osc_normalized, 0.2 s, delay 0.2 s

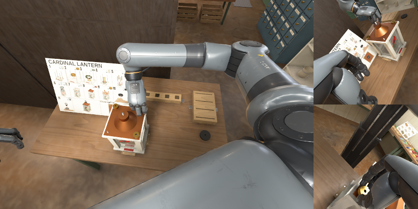R 431 -94 1068, 0 0 -100, -95 30 0, 16, tips 16 29 123, 25 60 124, 6 61 125, -14 43 56. L 385 330 1168, -1 1 -100, -50 87 1, 45, tips 17 -16 123, 26 -77 125, 6 -77 125, -13 -40 66. Base. Head -23 57. Camera 114 -27 1594, 50 -21 -84, -39 -92 0

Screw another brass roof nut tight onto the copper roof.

[0.003, 0.005, -0.002, -0.008, 0.002, -0.639, 0.98, 0.000, 0.000, 0.000, 0.000, 0.000, 0.000, 0.000, 0.000, 0.000, 0.000, 0.000, 0.000, 0.000, 0.000, 0.000, 0.000, 0.000, 0.000, 0.07, 0.000, 0.000, 0.000, 0.000, 0.000, 0.000, 0.000, 0.000, 0.000, 0.000, 0.000, 0.000, 0.000, 0.000, 0.000, 0.000, 0.000]
